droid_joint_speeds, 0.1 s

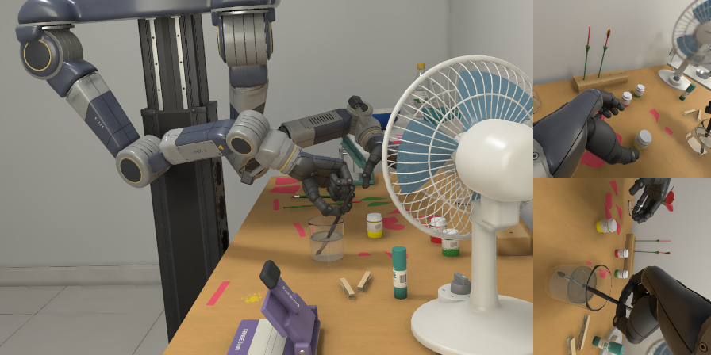R joints -83 41 22 62 18 -56 -97, 232 402 105, 45 50 -74, -74 67 0, 0, tips 18 36 106, 20 52 108, 6 44 65, -10 42 58, -21 41 53. L joints 9 -29 114 84 87 -98 -25, -14 482 101, 73 -23 -64, -31 -95 0, 70, tips 15 -5 125, 21 -90 126, 4 -89 125, -12 -90 122, -28 -92 108. Torso joints 567. Camera 1439 460 462, -96 -16 -22, -15 99 -8

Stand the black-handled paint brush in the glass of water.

[0.00, 0.00, 0.00, 0.00, 0.00, 0.00, 0.00, 1.00, 0.000, -0.020, 0.005, 0.000, 0.020, 0.005, 0.000, 0.000, 0.000, 0.000, 0.000, 0.000, 0.000, 0.000, 0.000, 0.00, 0.00, 0.00, 0.00, 0.00, 0.00, 0.00, 0.27, 0.000, 0.000, 0.000, 0.000, 0.000, 0.000, 0.000, 0.000, 0.000, 0.000, 0.000, 0.000, 0.000, 0.000, 0.000, 0.000]
